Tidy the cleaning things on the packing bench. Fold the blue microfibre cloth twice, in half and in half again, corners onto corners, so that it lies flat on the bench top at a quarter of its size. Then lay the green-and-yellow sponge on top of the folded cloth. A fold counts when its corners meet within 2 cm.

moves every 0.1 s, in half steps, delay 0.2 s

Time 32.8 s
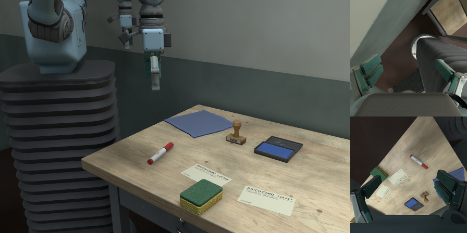C521 R487557458500600500488500599120e434476443 L445559626500600500512500401120e402464646

hold
R500494500 L500494500
R500480500e500482500 L500480500e497480499
R500464500e500464500 L500464500e500464500
R500454500e500454500 L500454500e503454501
R498460501e502458499 L498460501e505458502
R498474501e501470497 L500474500e506470504
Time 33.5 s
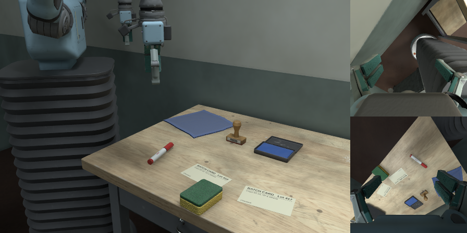C521 R488550458500600500488500599120e434470444 L445552626500600500512500401120e402457646

hold
hold
L500500500
hold
hold
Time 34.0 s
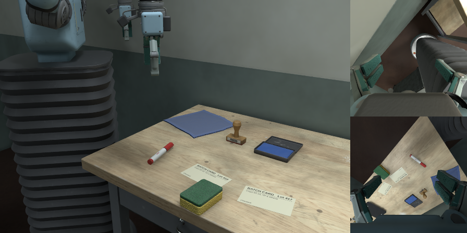C521 R487547458500600500488500599120e434466443 L445549626500600500512500401120e402453646

hold
R499500496500498500500
R499506492502492499500
R496512484502486499500
R494518479501480497500
R494526472500472496500
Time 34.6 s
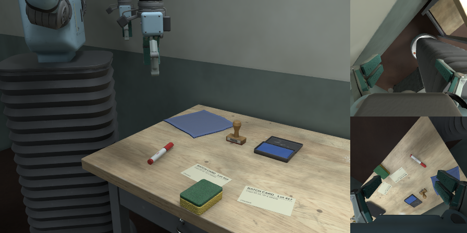C521 R487548457500600501484499599120e433469441 L445548627500600500512500401120e402453646

R493534471502466495500
R495542470502462495500
R496552472501456491500
R499560475498452490500
R502570482498448488500
